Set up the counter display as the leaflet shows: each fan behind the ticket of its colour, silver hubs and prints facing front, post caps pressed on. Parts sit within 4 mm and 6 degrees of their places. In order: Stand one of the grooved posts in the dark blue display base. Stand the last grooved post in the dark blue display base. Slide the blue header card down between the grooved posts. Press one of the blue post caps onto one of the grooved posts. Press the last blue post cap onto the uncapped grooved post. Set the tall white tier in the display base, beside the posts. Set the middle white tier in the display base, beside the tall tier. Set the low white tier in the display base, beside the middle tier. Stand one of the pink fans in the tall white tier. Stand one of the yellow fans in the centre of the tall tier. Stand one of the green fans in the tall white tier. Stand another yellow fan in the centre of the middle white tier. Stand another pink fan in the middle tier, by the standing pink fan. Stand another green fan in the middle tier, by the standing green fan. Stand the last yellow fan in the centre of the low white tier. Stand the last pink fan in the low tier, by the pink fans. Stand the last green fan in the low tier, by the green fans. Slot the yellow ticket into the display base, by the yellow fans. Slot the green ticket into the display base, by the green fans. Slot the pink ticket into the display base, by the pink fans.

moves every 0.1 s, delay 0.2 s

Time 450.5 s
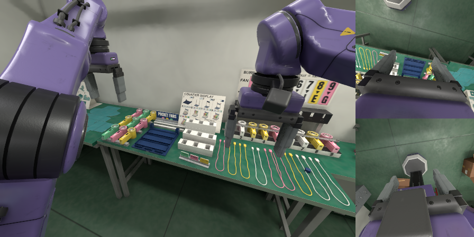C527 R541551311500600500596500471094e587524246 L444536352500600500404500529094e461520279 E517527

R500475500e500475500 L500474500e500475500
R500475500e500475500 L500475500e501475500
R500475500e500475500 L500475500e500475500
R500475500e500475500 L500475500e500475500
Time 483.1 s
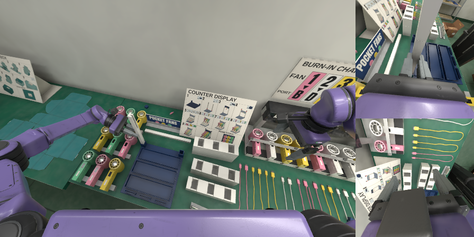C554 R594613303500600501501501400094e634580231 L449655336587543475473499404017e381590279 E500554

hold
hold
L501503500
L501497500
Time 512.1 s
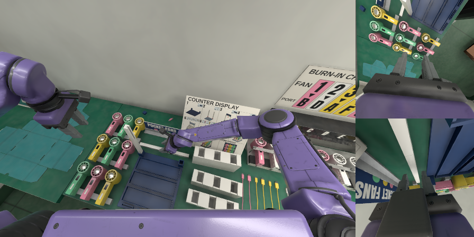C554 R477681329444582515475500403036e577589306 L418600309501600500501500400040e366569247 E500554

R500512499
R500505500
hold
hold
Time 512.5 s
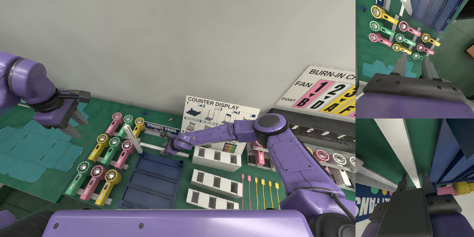C554 R477688328444582515475500403036e575594305 L418600309501600500501500400040e366569247 E500554

hold
R500500500500500500464
hold
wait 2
R500498500
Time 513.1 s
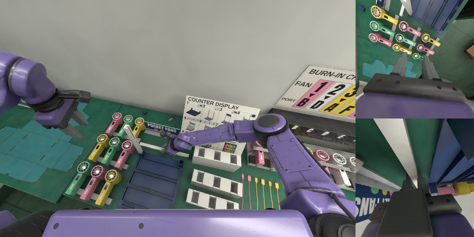C554 R477688328444582515475500403017e575594305 L418600309501600500501500400040e366569247 E500554

R500494500
R500486500500501500500
R500476500499502501500
R501465500495506502500
R502456501491512504500
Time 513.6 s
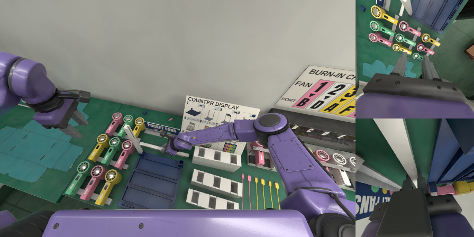C554 R477686328444582515474500403017e575593305 L418600309501600500501500400040e366569246 E500554

R502450501485520507500
R503447501481525509500
R504446502479528510500e528492492
R504448502477529510500
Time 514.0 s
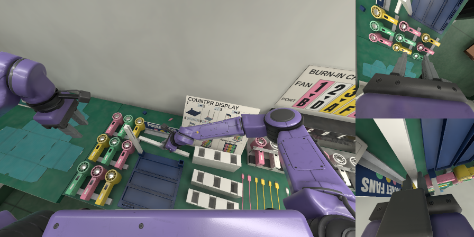C554 R478670329442580515459487410017e584586305 L418600309501600500501500400040e366569247 E500554

R504452502477529510500
R504456501476529510500
R505460500476529510500
R506463500476528510500
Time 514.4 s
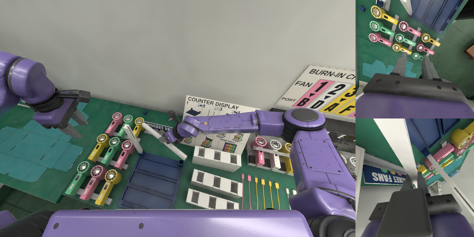C554 R479654329438577514436462433017e590584303 L418600309501600500501500400040e366569247 E500554

R506466499476528510500
R507469499475528510500
R507473498475528510500
R508477497474527510500
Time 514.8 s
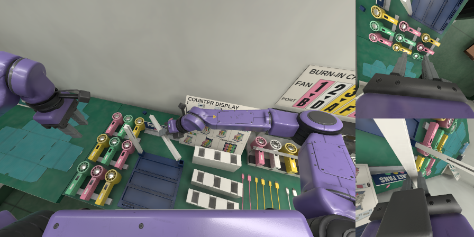C554 R482639329434573514425437478017e598583299 L418600309501600500501500400040e366569247 E500554

R508481496474526510500
R509485496474526510500
R510489494474526510500
R511492493474526510500
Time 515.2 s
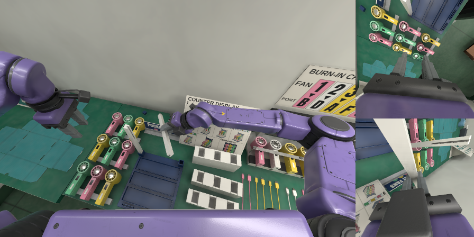C554 R484631329430570514432429519017e602584296 L418600309501600500501500400040e366569247 E500554

R512495491473526510500
R512498490473526510500
R514502488473526510500
R515506485473525510500
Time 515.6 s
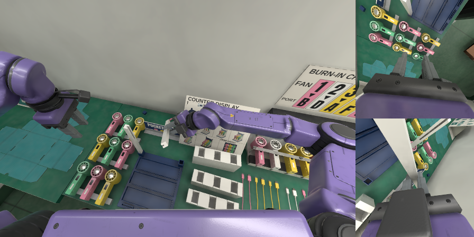C554 R488628326427566515454435560017e608587291 L418600309501600500501500400040e366569247 E500554

R517508482472525511500
R519511479472525511500
R521512475472524511500
R523513470473523510500
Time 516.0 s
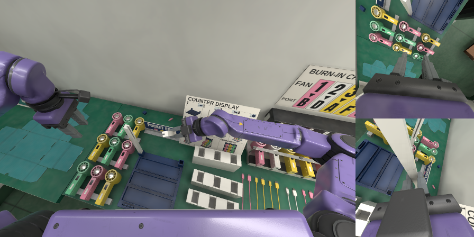C554 R494630320423562517489460591017e616592281 L418600309501600500501500400040e366569247 E500554

R522514468476521509500
R518515472481517507500
R513515480487511505500
R507514489
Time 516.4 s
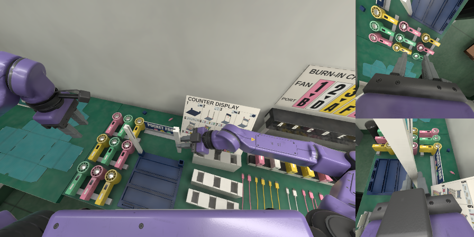C554 R501634312421559520516488598017e622593271 L418600309501600500501500400040e366569247 E500554

R502511496
hold
hold
hold
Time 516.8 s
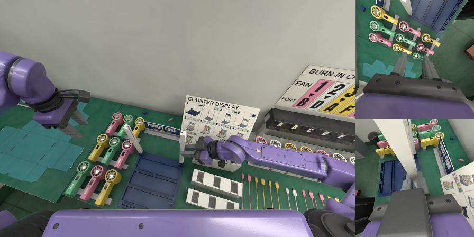C554 R504639307421558521525500597017e625594265 L418600309501600500501500400040e366569247 E500554

hold
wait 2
R500504501
R499508501e498507499
R499516501
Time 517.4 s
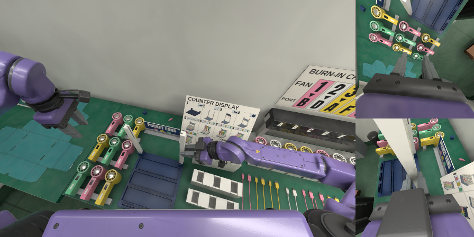C554 R504640307421558521525500597017e625594265 L418600309501600500501500400040e366569247 E500554

R499521500
R500525501
R500525500
R500522500
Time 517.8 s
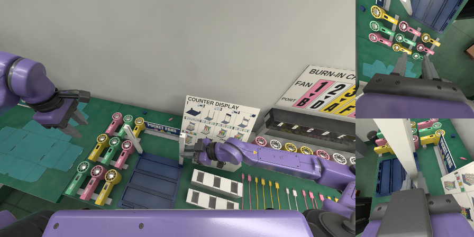C554 R504644307421558521525500597017e624597265 L418600309501600500501500400040e366569247 E500554

R500517500
R500510500
hold
hold
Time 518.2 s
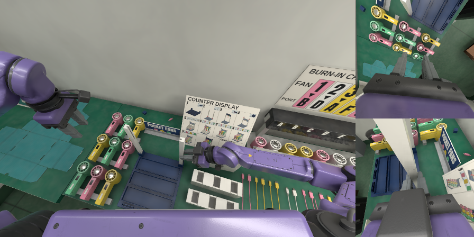C554 R504652307421557521525500597017e623600265 L418600309501600500501500400040e366569247 E500554

hold
hold
R500504501499500500523
hold
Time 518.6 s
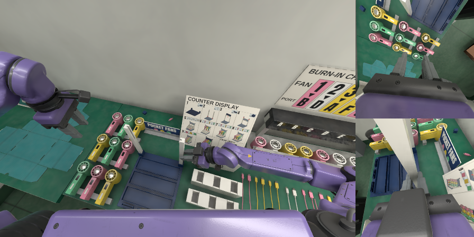C554 R504652307421557521525500597017e623600266 L418600309501600500501500400040e366569247 E500554

hold
hold
R502498498
R506495497
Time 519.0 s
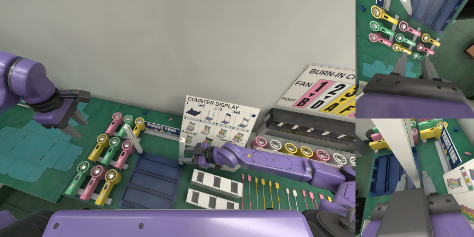C554 R504653307421557520525500597040e623600265 L418600309501600500501500400040e366569246 E500554

R514490497
R522485497500500499500
R527484505501499495500
R527487518501497489500
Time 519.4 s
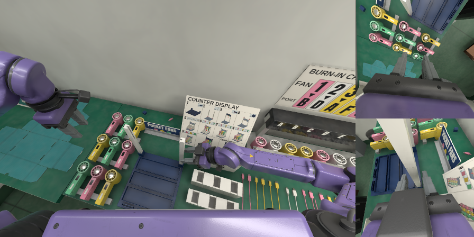C554 R506652306421557520525500597040e624598264 L418600309501600500501500400040e366569247 E500554

R518494535500495481500
R506502552499495475500
R491508561497496471500
R478511564496499469500
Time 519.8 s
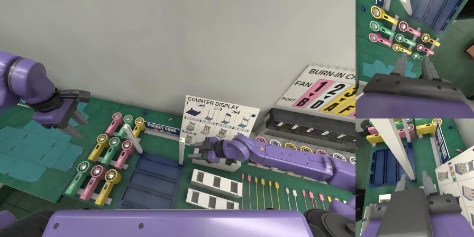C554 R514647312427566519522497597040e627591264 L417600309501600500501500400040e366569247 E500554

R467511561495501470500
R459510556494504470500
R455508551493505471500
R452505547492506471500
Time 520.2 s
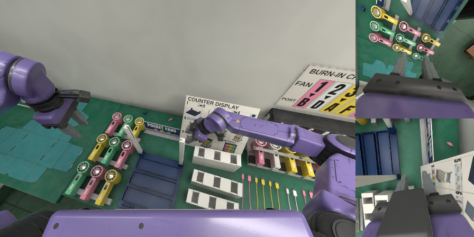C554 R509651332454588513517495598040e609591288 L418600309500600500501500400040e366569246 E500554

R455505539491506474500
R462507530492506479500
R474510518495505486500
R486512509498503492500
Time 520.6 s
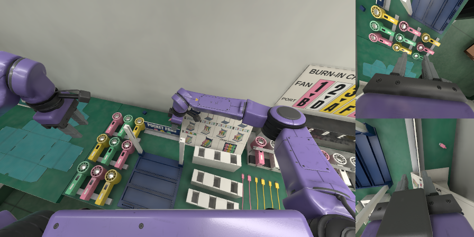C554 R492654351490599503522499597040e565584309 L418600309500600500501500400040e367569247 E500554

R495510503
hold
hold
R500502500
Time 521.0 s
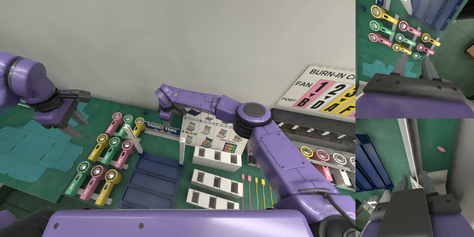C554 R486657354500600499526501597040e555585309 L418600309501600500501500400040e367569247 E500554

hold
hold
R500500500
hold
